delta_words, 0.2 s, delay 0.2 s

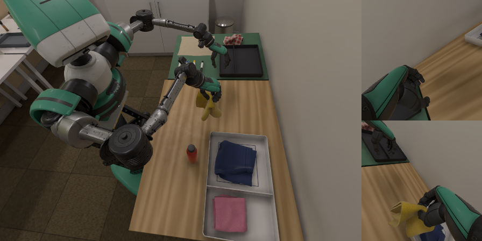R 66 629 558, 0 100 -1, 95 0 31, 5, tips 11 39 122, 21 58 125, 4 60 125, -12 56 122, -28 57 109. L 156 700 850, 5 99 -15, -98 7 19, 39, tips 15 -20 124, 21 -74 125, 4 -74 126, -13 -75 122, -27 -76 110. Base. Camera 876, -8 82 57, 99 10 0

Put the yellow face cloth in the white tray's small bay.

R left 1 up 11 near 17 cw 10 close 5t506512496i499493497m500495498r500499500l500500500 L right 0t500501500i500501500m500501500r500500500l500500500 B500500500
